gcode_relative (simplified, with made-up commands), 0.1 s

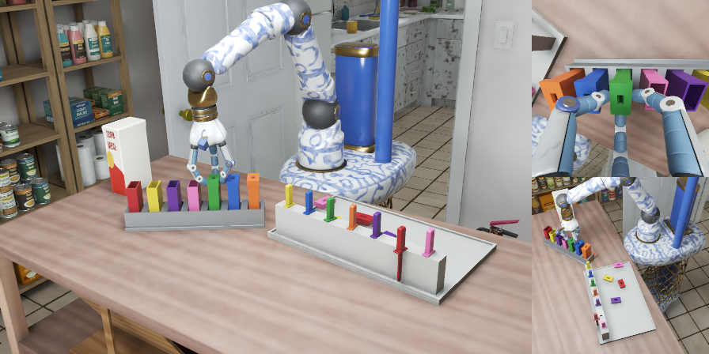R 524 -25 1085, -3 6 -100, 9 -99 -7, 31, tips 0 -24 146, 22 13 146, -19 11 146. Base. Camera 1478 846 1611, -74 -55 -38, -59 81 -4

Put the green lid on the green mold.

G91 G1 X0.0 Y0.0 Z0.0 A0.0 B0.0 C0.0 S34.2
M100 (thumb) 0.0 -1.1 0.1
M100 (middle) -1.9 1.3 0.3
